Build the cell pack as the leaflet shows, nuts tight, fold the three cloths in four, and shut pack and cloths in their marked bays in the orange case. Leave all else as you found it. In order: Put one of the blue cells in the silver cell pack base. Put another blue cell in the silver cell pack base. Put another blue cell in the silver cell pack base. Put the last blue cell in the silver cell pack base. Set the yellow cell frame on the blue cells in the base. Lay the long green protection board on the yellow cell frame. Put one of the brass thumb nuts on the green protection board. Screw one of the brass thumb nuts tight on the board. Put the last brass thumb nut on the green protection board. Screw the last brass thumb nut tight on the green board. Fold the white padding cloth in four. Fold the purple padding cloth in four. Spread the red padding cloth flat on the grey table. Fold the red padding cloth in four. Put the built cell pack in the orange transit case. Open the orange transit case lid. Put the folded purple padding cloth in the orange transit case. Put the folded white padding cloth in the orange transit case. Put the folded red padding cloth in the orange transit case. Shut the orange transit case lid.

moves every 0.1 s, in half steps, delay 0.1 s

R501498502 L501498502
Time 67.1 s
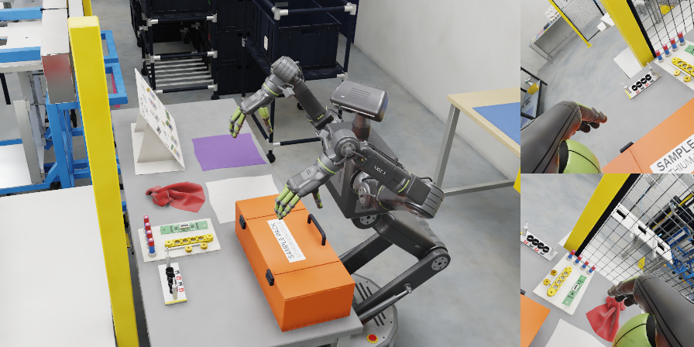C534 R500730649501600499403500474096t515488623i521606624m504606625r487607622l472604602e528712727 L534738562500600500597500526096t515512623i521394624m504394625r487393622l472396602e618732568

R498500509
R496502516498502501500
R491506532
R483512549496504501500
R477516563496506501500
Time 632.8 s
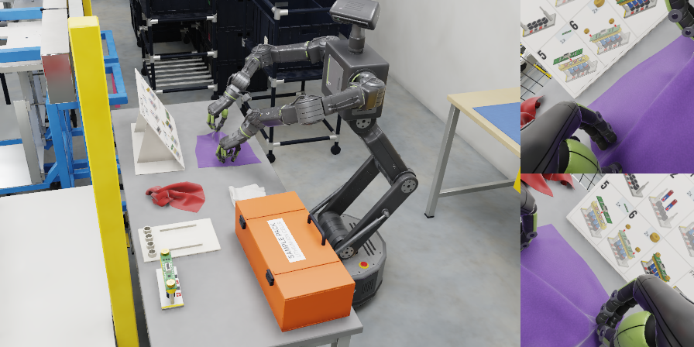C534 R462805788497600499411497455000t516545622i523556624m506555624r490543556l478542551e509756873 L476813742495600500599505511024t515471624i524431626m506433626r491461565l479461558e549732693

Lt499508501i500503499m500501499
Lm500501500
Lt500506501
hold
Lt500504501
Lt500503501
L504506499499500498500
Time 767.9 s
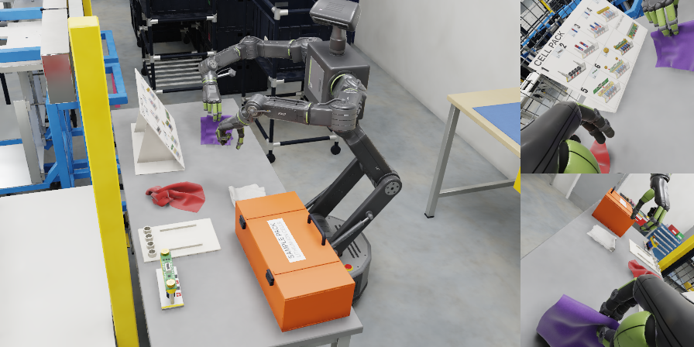C534 R461794790504598481520481404000t516543622i523558625m505558625r490543556l478542551e495751883 L481773705497600501587503450044t515483624i524424625m506423625r490460566l478461559e572721663

R499502511498500501500
R497506518496500499500
R497510524493500498500
R496512528491500498500
R493512531491500498500
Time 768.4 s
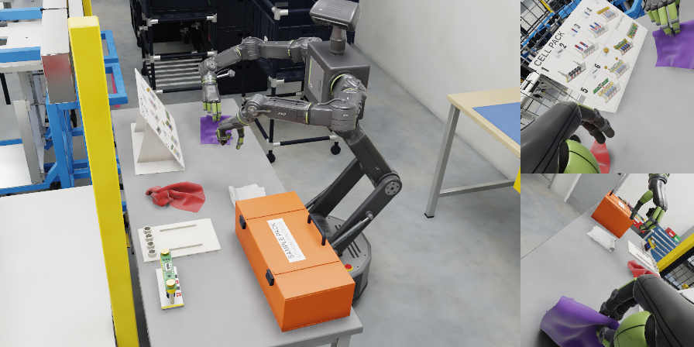C534 R460796794505597477520477405000t516543622i523558625m505558625r490543556l478542551e496753885 L481773705497600501587503450044t515483624i524424625m506423625r490460566l478461559e572721663

R495514531491500498500
R495512531491500498500
R494512529493500498500
R494514529493500498500
R494518527491500498500
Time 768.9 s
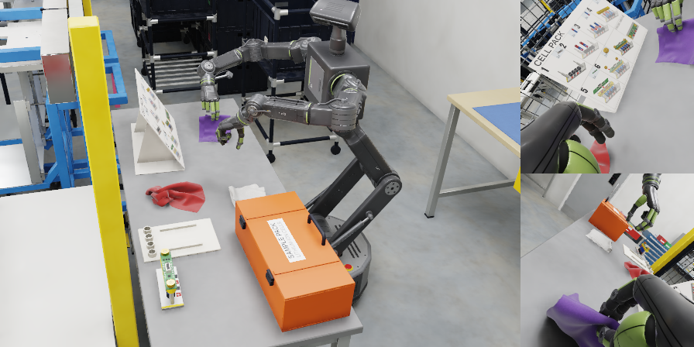C534 R458799802506595470519469407000t516543622i523558625m505558625r490543556l478542551e500756890 L481773705497600501587503450044t515483624i524424625m506423625r490460566l478461559e572721663

R495520525491500498500
R497520524491500498500
R497522524491500498500
R495522525491500498500e505508503
R496522522493500498500
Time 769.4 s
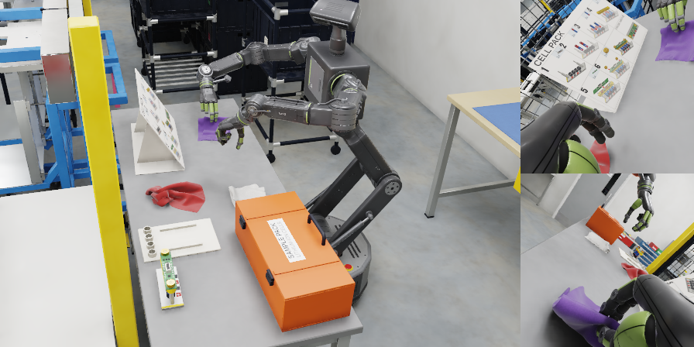C534 R456806808508592462519461410000t516543622i523558625m505558625r490543556l478542551e504761892 L481773705497600501587503450044t515483624i524424625m506423625r490460566l478461559e572721663

R496520522493500498500
R498518520493500498500
R498512513494500500500
R498508509
hold
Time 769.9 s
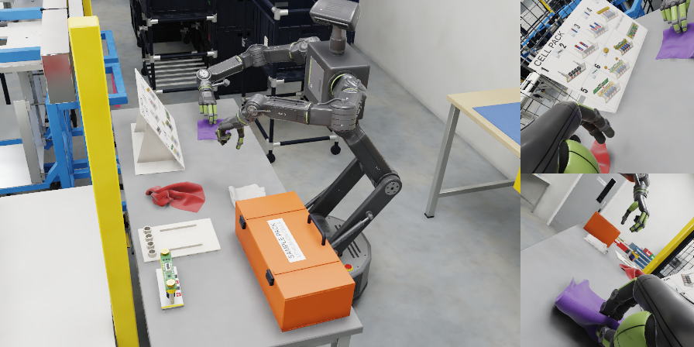C534 R455811813509589456518455413000t516543622i523558625m505558625r490543556l478542551e505764892 L481773705497600501587503450044t515483624i524424625m506423625r490460566l478461559e572721663

hold
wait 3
R504498499
hold
hold
hold
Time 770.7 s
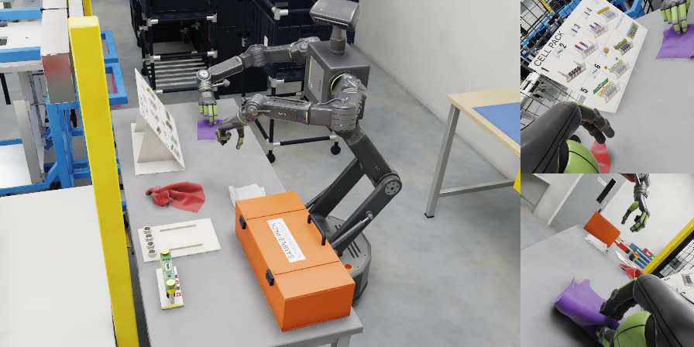C534 R455811813509589456518455413000t516543622i523558625m505558625r490543556l478542551e505764892 L481773705497600501587503450044t515483624i524424625m506423625r490460566l478461559e572721663

R501498502t501513494i499492497
R499496504t500503498i500497499m501497498r500499504l501498502
R500496506t500492501i500503500m501502500r500498508l501498505
R500496506t499487502i500506501m501506501r500499506l501498508
R502496506t499483502i500510501m500510501l500499506
R502494506t500489501i500506500m500507500r500500502
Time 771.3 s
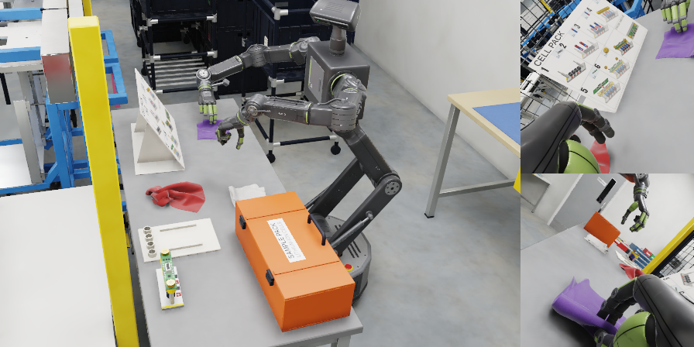C534 R454811814509589456518455413012t515534624i523562625m507562625r490541563l479539557e505764892 L481773705497600501587503450044t515483624i524424625m506423625r490460566l478461559e572721663

R500494506t500491501i500508500m500508500r500500502
R500496506t500496500i500504500m500504500l500500501
R500496506t500494500i500507500m500506500r500499501
R502496506m500504500r500499501
R501496504
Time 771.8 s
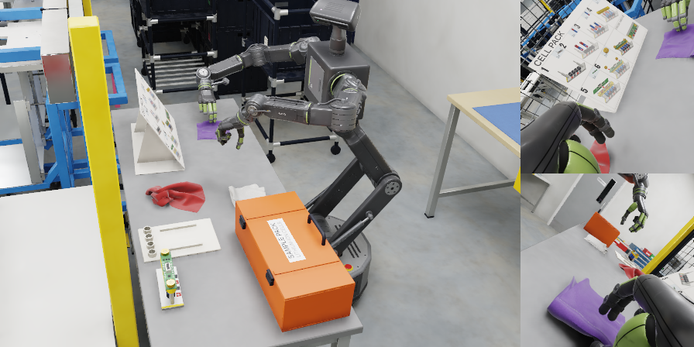C534 R454810816509589456518455413035t515522624i523572625m506572625r490541565l479539560e506763893 L481773705497600501587503450044t515483624i524424625m506423625r490460566l478461559e572721663

hold
hold
hold
R501494504502500499500t500499500m500501500
R500488508504500501500t500498500i500501500m500502500
R498476513511502501500
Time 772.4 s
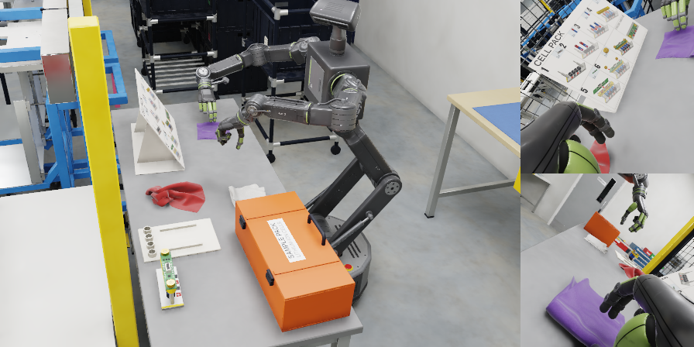C534 R454809817509590457518456412040t515520624i523574625m507574625r490540566l479539560e506763893 L481773705497600501587503450044t515483624i524424625m506423625r490460566l478461559e572721663

R496466514515504502500t500498500i500502500
R496458507518508503500
R496452499520512502500
R496446487521516502500
R497444476521518502500m500501500e490458501
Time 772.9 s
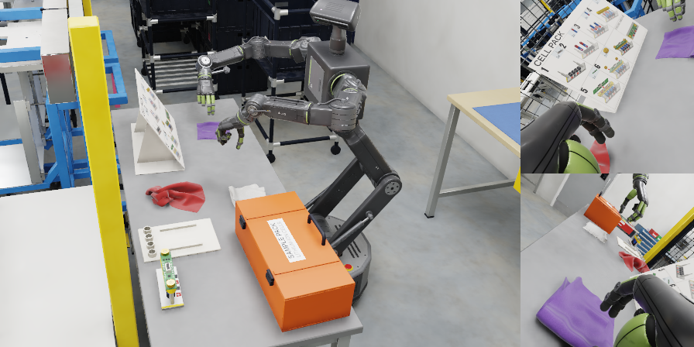C534 R452799819505596471512471405043t515518624i523576625m507576625r490540566l479539560e506756896 L481773705497600501587503450044t515483624i524424625m506423625r490460566l478461559e572721663

R498444471520520502500
R498446471517520501500
R499454475515518500500
R498462480511514501500
R500472485509510502500
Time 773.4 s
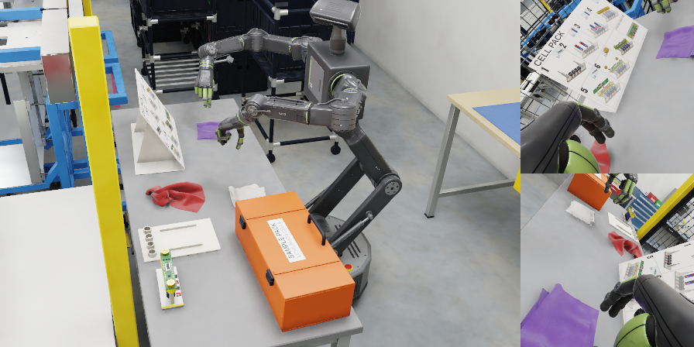C534 R451786812500599487495488401044t515517624i523576625m507577625r490540566l479539560e502746895 L481773705497600501587503450044t515483624i524424625m506423625r490460566l478461559e572721663

R500482494506506500500
R501490498
hold
hold
R501498496500504500500 L499498504
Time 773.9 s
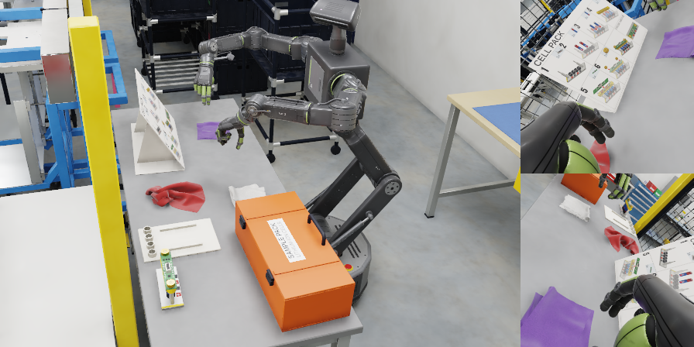C534 R450783810500600491491491401044t515517624i523576625m507577625r490540566l479539560e501743894 L481773705497600501587503450044t515483624i524424625m506423625r490460566l478461559e572721663

R499498490500506500500 L495500510
R498496480502512501500 L487502519500496500500
R496494472502518499500 L481504527500494500500
R493494464502522499500 L475506535500494500500
R491494457504526499500e479482471 L469506543499492498500
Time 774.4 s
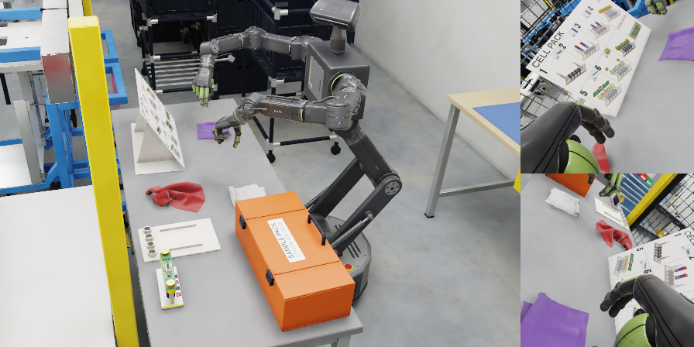C534 R449782805500600493480493402044t515517624i523576625m507577625r490540566l479539560e499743892 L477774710498600501588503453044t515483624i524424625m506423625r490460566l478461559e568720665

R490492453504528499500 L465508548498490499500
R490492453504528499500 L461508551498490499500
R490492455504528501500 L463508549499490498500e443480534
R491492457504528501500 L468506545500490500500e450480534
R494492458504524499500 L472504538500492500500
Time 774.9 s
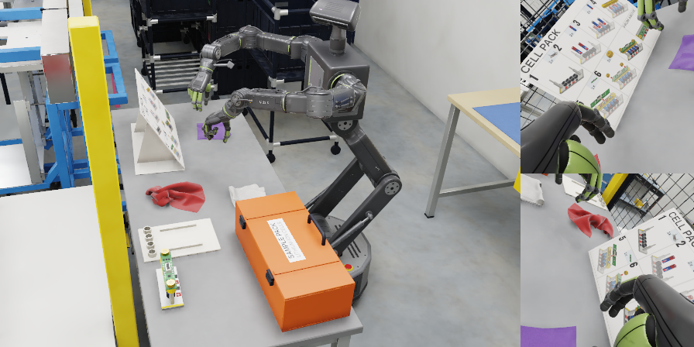C534 R445781792499600497455497411044t515517624i523576625m507577625r490540566l479539560e493738883 L466777722500600500592500461044t515483624i524424625m506423625r490460566l478461559e554715672

R496496466504520499500 L480504529500494500500
R497494478502514499500 L487502521
R498496488500508500500 L493500512500498500500
R501498496500504500500 L498498507
R502498499
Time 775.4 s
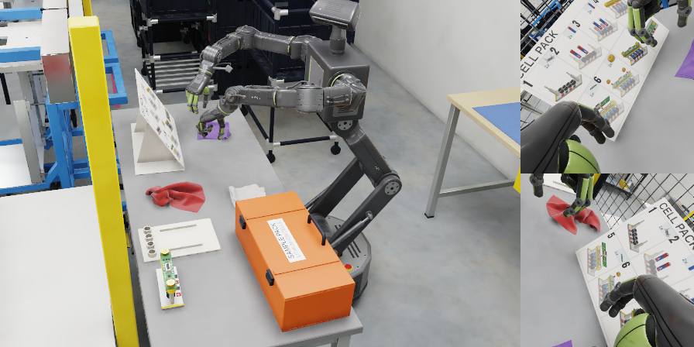C534 R444780785500600500443500418044t515517624i523576625m507577625r490540566l479539560e490736875 L462778728500600500594500465044t515483624i524424625m506423625r490460566l478461559e546713678

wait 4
L504498499
hold
hold
hold
B500502500
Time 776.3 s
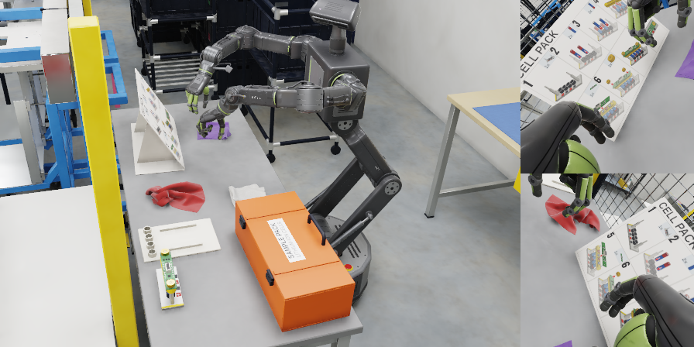C534 R444780785500600500442500418044t515517624i523576625m507577625r490540566l479539560e490736875 L462778728500600500594500465044t515483624i524424625m506423625r490460566l478461559e546713678

B502510500
B504520500
B505531500
B507540500
B508547500
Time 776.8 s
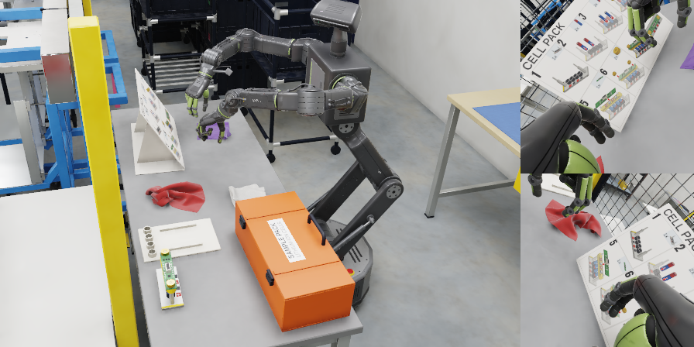C534 R445780776501600499442500418044t515517624i523576625m507577625r490540566l479539560e490736866 L462778718500600500594500465044t515483624i524424625m506423625r490460566l478461559e547713669

B509553500
B510557500
B510560500
B510560500
B510558500
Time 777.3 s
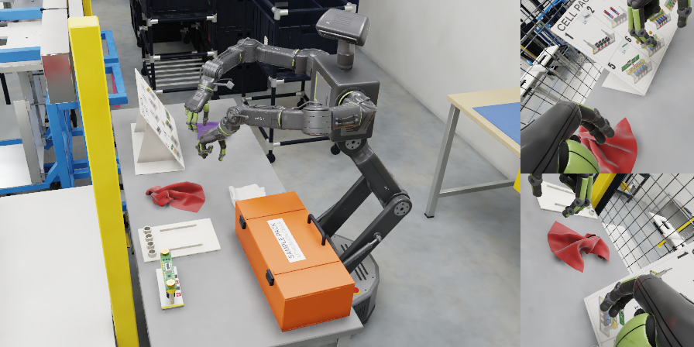C534 R447780744500600500442500418044t515517624i523576625m507577625r490540566l479539560e493736837 L465778687500600500594500465044t515483624i524424625m506423625r490460566l478461559e549713640

B509554500
B508548500
B507540500
L500496508498500501500 B506532500
B504522500
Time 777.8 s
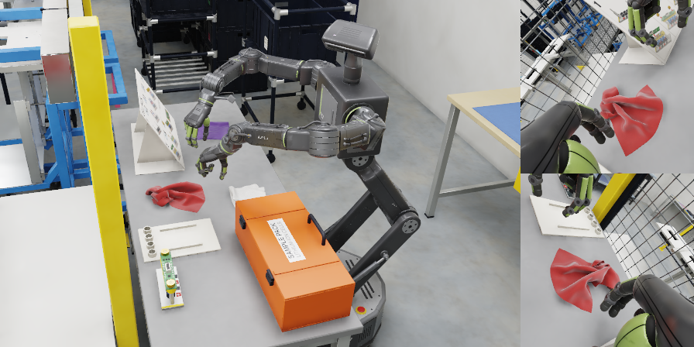C534 R450780716500600500442500418044t515517624i523576625m507577625r490540566l479539560e495736808 L468778659500600500594500465044t515483624i524424625m506423625r490460566l478461559e552713611

B502512500
hold
hold
hold
hold
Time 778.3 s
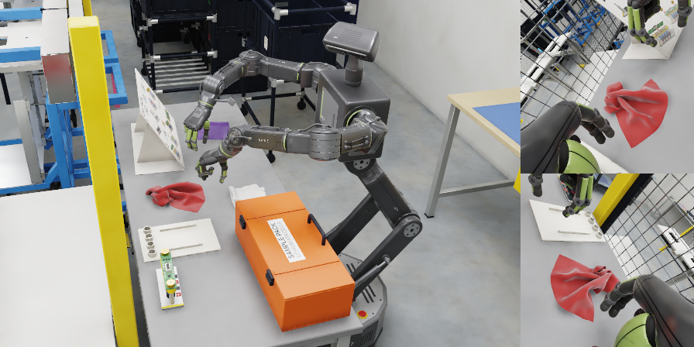C534 R450780713500600500442500418044t515517624i523576625m507577625r490540566l479539560e496736802 L468778656500600499594500465044t515483624i524424625m506423625r490460566l478461559e552713605

hold
hold
hold
hold
hold
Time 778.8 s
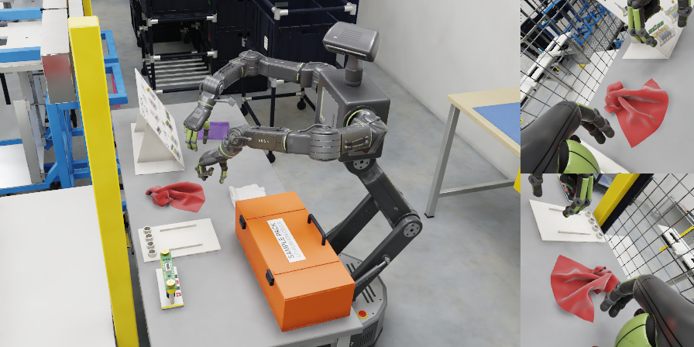C534 R450780712500600500442500418044t515517624i523576625m507577625r490540566l479539560e496736802 L468778655500600500594500465044t515483624i524424625m506423625r490460566l478461559e552713605

R502498501500498500500 L501500502500504500500
L497506503500508500500
R500500500500494500500 L491512505500512500500
R499500502500490500500 L488518508500518500500t501498500i500501500
R499500502500488500500 L483522512501524502500t500499500m500501500
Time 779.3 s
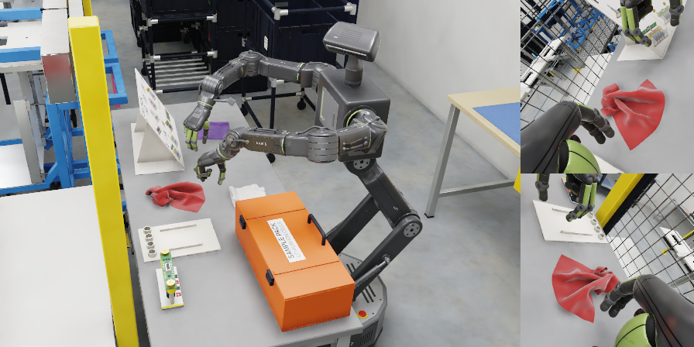C534 R450780712500600500445500416044t515517624i523576625m507577625r490540566l479539560e496736802 L466780656500600500591500458044t515483624i524424625m506423625r490460566l478461559e551715605

R499500502500486500500t500501500m500499500 L481526512501528502500
R499500502500484500500 L481528512500530500500
R499500504500482500500 L481528512500530500500t500499500
R499500504500480500500i500499500 L483528512500530500500t501494500i500503500m500502500r500500499
R499502502498480501500i501500500 L483528512501528502500t500499500i500501500m501500500r500500501
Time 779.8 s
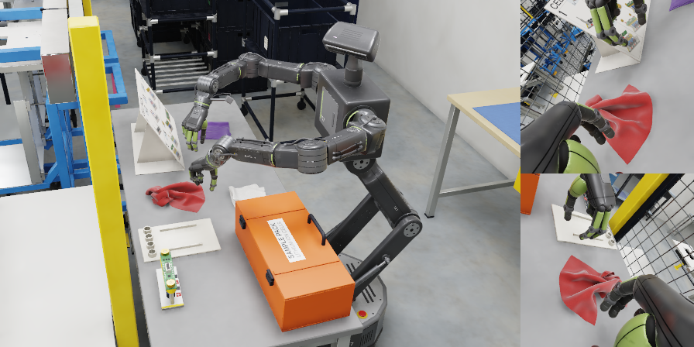C534 R449781713501600500459500409043t515518624i523576625m507576625r490540566l479539560e496738801 L460788659500600500576500435042t515482624i523425625m506424625r490460566l478461559e544726608

R499502502498480501500i500499500m500499500 L481528512499528502500t500494499i500504499m500504499r500500499
R499500504501480502500 L479528513498530501500t500501500i501500500m500501500r500500501
R497500505501482502500t500506500i500498500m500497500l500500499 L479530513500530500500i501500500
R497502503500482500500t500501500i500501500m499500500l501500500 L481534512500528500500t500501500i500499500e461534545
R499502502500482500500t500506499i500497499m500497499l500500499 L481540514500526500500t500501500
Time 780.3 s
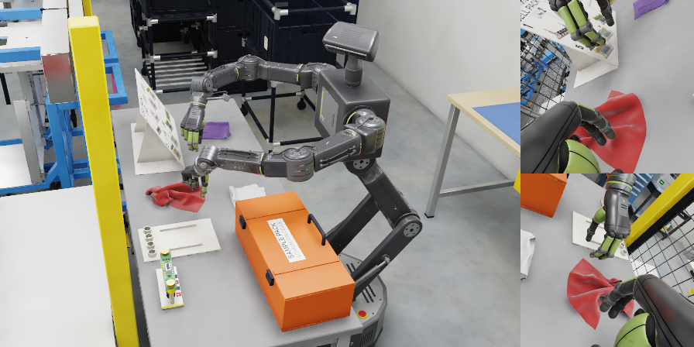C534 R448782714500600499477499403038t515521624i524575625m507574625r490540566l478539559e495740800 L454797663501600500555500416037t515479624i524427625m506427625r490460566l478461559e536737615

R501500502500484500500t500498500i500499500m500501500l501500500 L482544516501524502500t500499500
R501500502500488500500 L490546514501518502500t500500501i500501500m500501500
R501498502500490500500m500501501 L492540509498512501500
R502498501500494500500 L497528505498506501500
R502498501502496499500 L501516502t500500499
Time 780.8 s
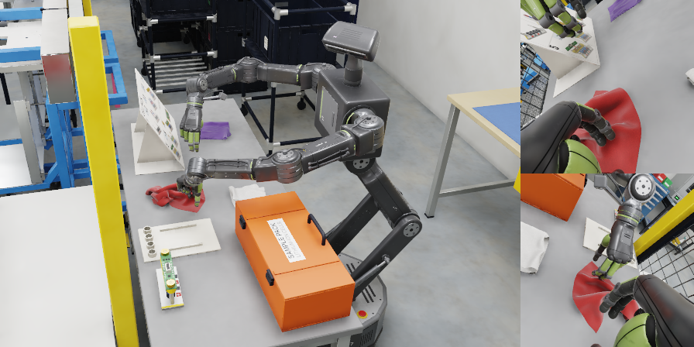C534 R447783715500600499489499401039t515520624i524574625m506574625r490540566l479539559e494742798 L449808666500600500539500408036t515479625i524428625m506427625r490460567l478461559e528747627

L502506499t500500499
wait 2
R502498499
L504498501
L505504503
L505512503
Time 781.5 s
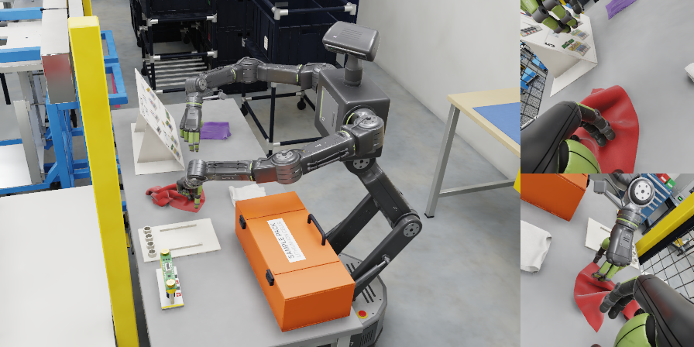C534 R447783715500600500490500400039t515520624i524574625m506574626r490540566l479539559e494742797 L449810666500600500539500408036t515479624i524428625m506427625r490460567l478461559e528748628

L505512503
L502506501
L502502499
L504502499
L504504501
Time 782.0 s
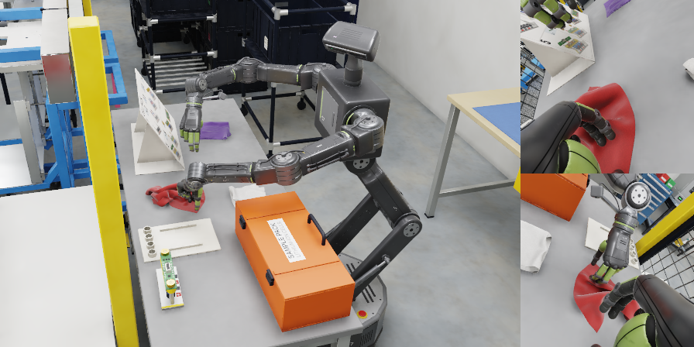C534 R447783715500600500490500400039t515520624i524574625m506574626r490540566l479539559e494742797 L449813667500600500539500408036t515479624i524428625m506427625r490460567l478461559e528750629

L504506499
hold
Lt500500501
Li500500501
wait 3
Lt499502500i500498500m500499500
hold
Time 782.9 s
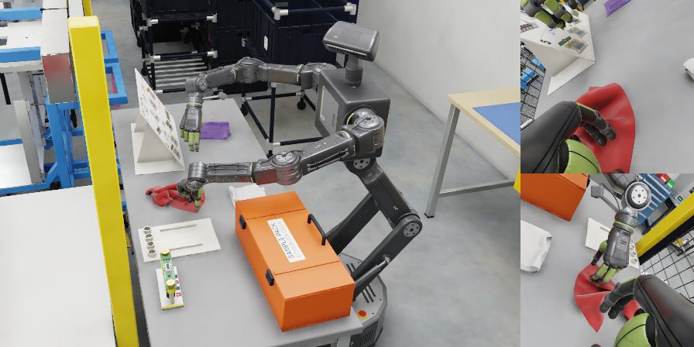C534 R447783715500600500490500400039t515520624i524574625m506574626r490540566l479539559e494742797 L449813667500600500539500408036t515479625i524428626m506427625r490460567l478461559e528750629

Lt499500500i500500499m500501500
hold
Lm500500501
L504506501t500492498i499504499m500503499r500500498l501500499
Lt501483496i499508499m500506498r500500497l501500497
Lt502478494i499510498m500509497
Li499508499m500508498r500500497
L504504499t501491498i500506500m500506499r500500497l500500498
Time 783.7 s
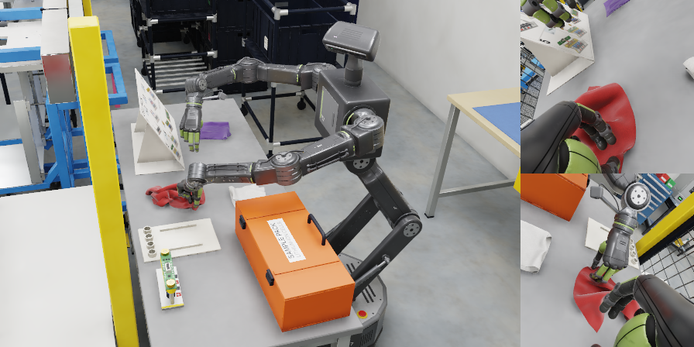C534 R447783715500600500490500400039t515520624i524574625m506574626r490540566l479539559e494742797 L449813667500600500539500408010t516461620i523437623m506435623r490460564l479461557e528750629

Lt500500501i500502500m500502500l500500498
L506506498t499505503i500500501m500499501r500500497l501499498
Lt499506503m500499502r500500497l501499498
Lt499506503i501498502m500499502l500499498
Lt499505502
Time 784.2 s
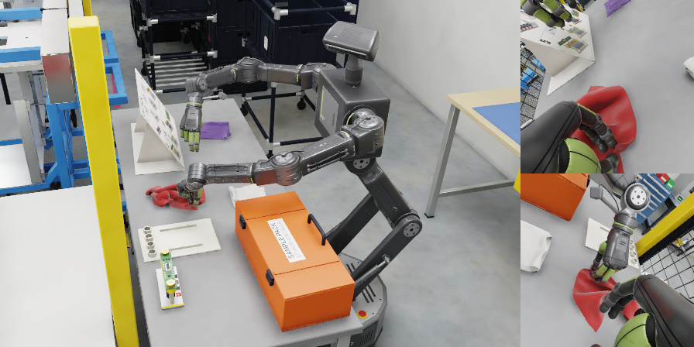C534 R447783715500600500490500400039t515520624i524574625m506574626r490540566l479539559e494742797 L449813667500600500539500408005t516460621i522440623m506438624r490460560l479460554e528751629

L506508498t499507502i501496501m500498501r500500501l500500501
Lt499510502i501494501m500496501r500500502l501501504
Lt499512502i501493501m500495501r500499505l500501503
Lt499512502i500493501m500495501
L504508499t500511502i500494501m500496501r500500504l500500502
Li500496502m500498501
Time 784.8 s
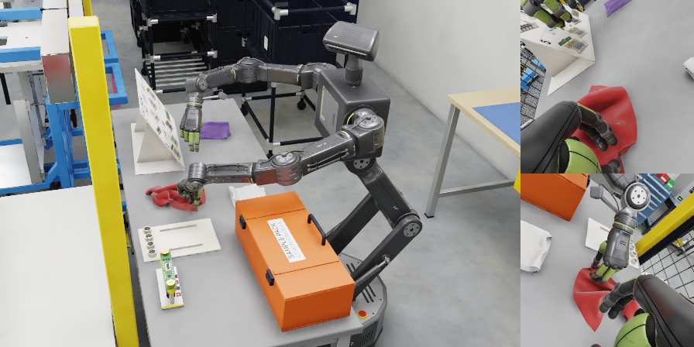C534 R447783715500600500490500400039t515520624i524574625m506574626r490540566l479539559e494742797 L449813667499600500539500408017t515468623i523436624m506435625r490460563l479460556e528750629

Lr500500502
L506508498t500502501i501500501m500502501l500501502
L506508498t501492499i500502499m500503499
Lt501483496i500506498m500507497r500500497l500500498
Lt502478493i499509497m499509496l501500497
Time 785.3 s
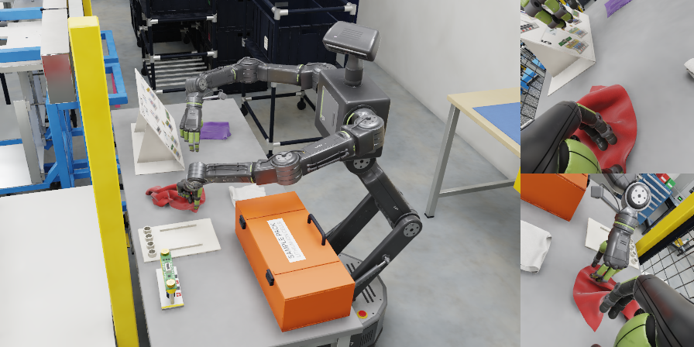C534 R447783715500600500490500400039t515520624i524574625m506574626r490540566l479539559e494742797 L449813667500600500539500408022t515472624i524435625m506435625r490460566l479461559e528750630

Ll501499497
Lt501491497i499505499m500505499r500500497l501499498
Ll501499498
Lt501495499r500500497l500500498
L506506498t500498500i500502500m500502500r500500497l500500498
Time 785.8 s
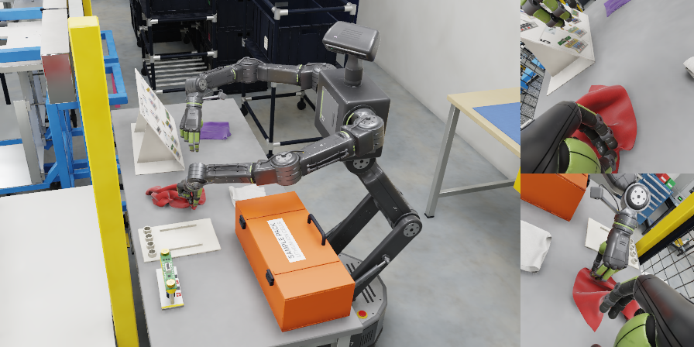C534 R447783715500600500490500400039t515520624i524574625m506574626r490540566l479539559e494742797 L449813667500600500539500408000t516456620i523442623m506442623r490460561l479460555e528751630

Lt500501501i500500501m500500501l500500498
Lt500503502m500499501r499499497l500499498
L506508498t500504502i501499501
Lt500504502m500499501r500499500l500499500
Lt500505501i501498501m500499501r500500502l500500501
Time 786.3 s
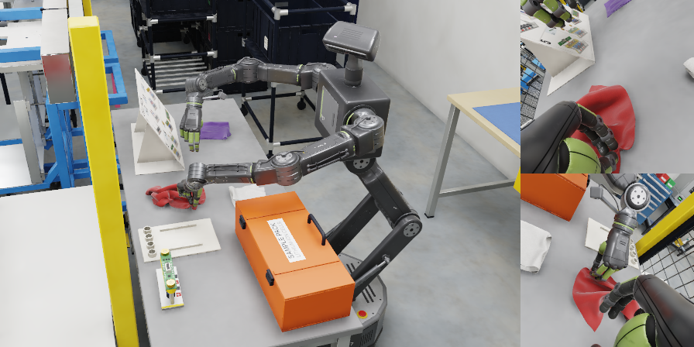C534 R447783715500600500490500400039t515520624i524574625m506574626r490540566l479539559e494742797 L449813667500600500539500408000t516457622i523443624m506442624r490459557l479459552e528751629

L506508498t499507502m500498501r500501506l501501505
Lt499509502i500497501m500498501r500501505l500501504
Lt499506502r500500506l500501506
Lt500498500i500500501m500502500r500500503l500501503
L506508498t501490497i499504499m500505498r500499499l501500500
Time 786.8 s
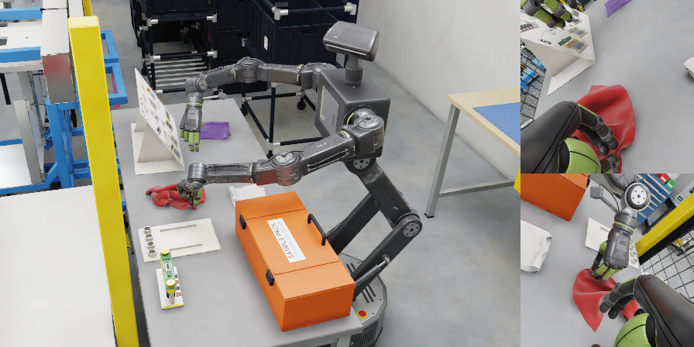C534 R447783715500600500490500400039t515520624i524574625m506574626r490540566l479539559e494742797 L449813667500600500539500408004t515461623i523442624m506441624r490460563l479460557e528751629

Lt502484494i499507498m500508497r500500497l501500497
Lt502486494m500507497
Lt501490496i499505498r500500497l500500498
Lr500500497l500500498
Lt502491496i499506498m499504498l500499498
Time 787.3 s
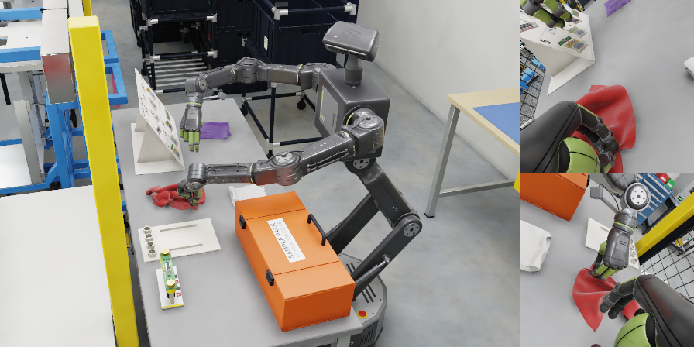C534 R447783715500600500490500400039t515520624i524574625m506574626r490540566l479539559e494742797 L449813667500600500539500408000t515452620i523445624m506447622r490460562l479461556e528751629

Lr500499497l500499498
Lt502490496l500499498
Lr500499498l500499498
L506508498r500499498l500499498
hold
Lr499499499
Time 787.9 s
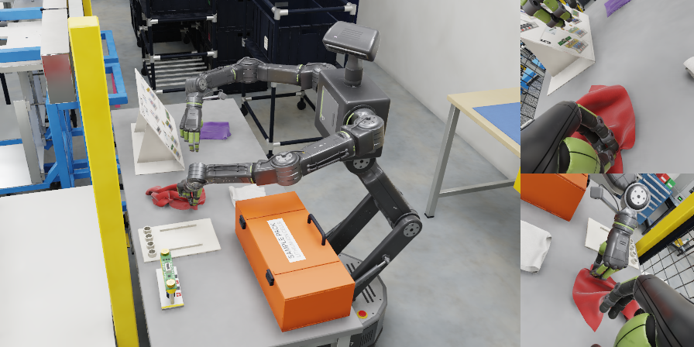C534 R447783715500600500490500400039t515520624i524574625m506574626r490540566l479539559e494742797 L449813667500600500539500408000t516452621i523445624m505447622r490458557l478459551e528751629

Lr499499499
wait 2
L504500499
L506502498
L506498500i499507498
L506492498
L506486498500502500500
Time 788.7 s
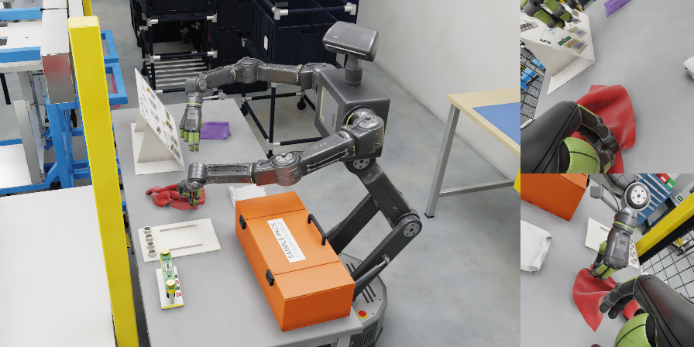C534 R447783715500600500490500400039t515520624i524574625m506574626r490540566l479539559e494742797 L449813667500600500539500408000t516452621i523444624m505447622r490457556l478458551e528750629

L503480497m500505498
L503480497
L504482499i498508497
L504488499t499506504i500502501m501499503r500502510l501503509
Lm501500503
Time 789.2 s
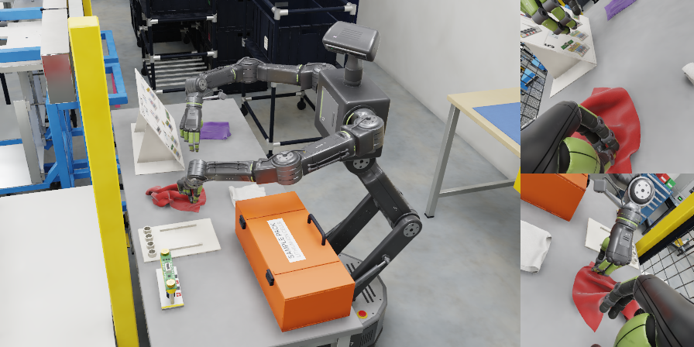C534 R447783715500600500490500400039t515520624i524574625m506574626r490540566l479539559e494742797 L450809666500600500538500408000t516451621i523445624m506448623r490457556l478458551e528749628

Lt499504503i501504501m500501502
Lt499500500i500503499m500501500l500500502
Lt500493498i499505498m500504498r500500498l500499498
Lt500496499i499503499m500502499r500500497l501500497
Li499503499l501500497
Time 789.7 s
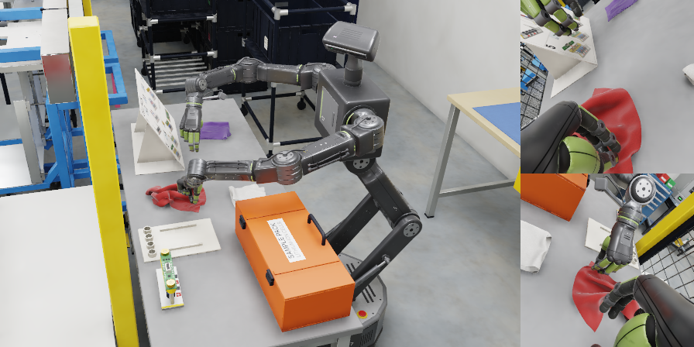C534 R447783715500600500490500400039t515520624i524574625m506574626r490540566l479539559e494742797 L449809666500600500538500408000t516456624i524447626m506448625r490459565l479461559e528748628

Lr500500497l500499498
Lr500499498
Lm500502499l500499499
Ll500500499
Lr500500499
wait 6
Lt500498499i499502499m500501499r500500501
L502496501t499501499i500501499m500500499r500500502l501500502
L502494501t499509500i500494500m500493500r500501505l500500503
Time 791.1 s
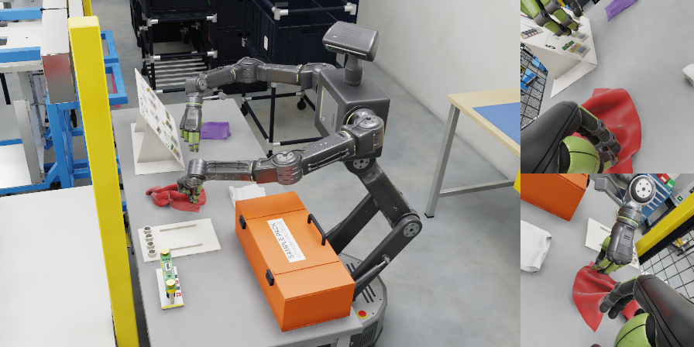C534 R447783715500600500490500400039t515520624i524574625m506574626r490540566l479539559e494742797 L450809666500600500538500408000t516456624i524447626m506448625r490459561l478460555e528748628

L502494501500502500500t499506500i500497500m500497500
Lt500512500i500491500m500490500l500500502
L502496501t500504500i500498500m500498500
Lt500509500i500492500m500491500r500500501l501500501
L502494501t500503500i500498500m500497500
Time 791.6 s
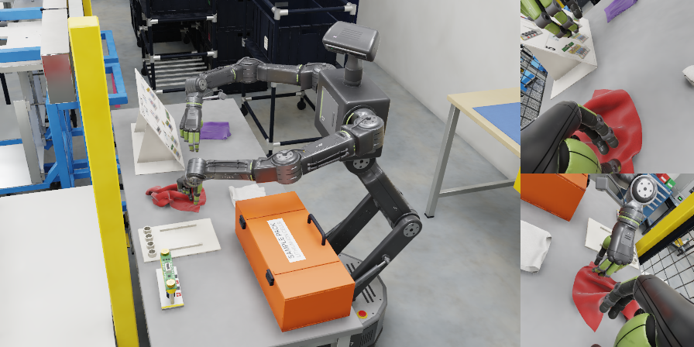C534 R447783715500600500490500400039t515520624i524574625m506574626r490540566l479539559e494742797 L449808666500600500537500407011t515466624i524440625m506440625r490460566l478460559e528748628

L502494501501502502500t500508500i500492500m500492500
Lt500502500i500498500m500498500l500501501
Lt500507500i500493500m500493500
L502496501t500502500i500498500m500498500
L502496501500502500500t500507500i500493500m500493500
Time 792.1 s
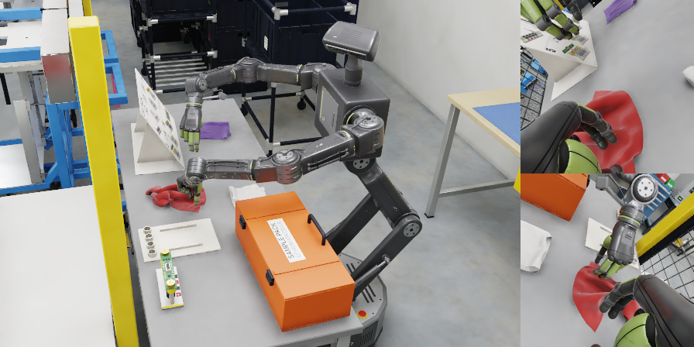C534 R447783715500600500490500400039t515520624i524574625m506574626r490540566l479539559e494742797 L449808666500600500536500407028t515474624i524432625m506432625r490460566l478461560e528748628

L502498501t500503500i500498500m500498500
L504504501t500506500i500495500m500495500
L504508501
L502508501
L502506501
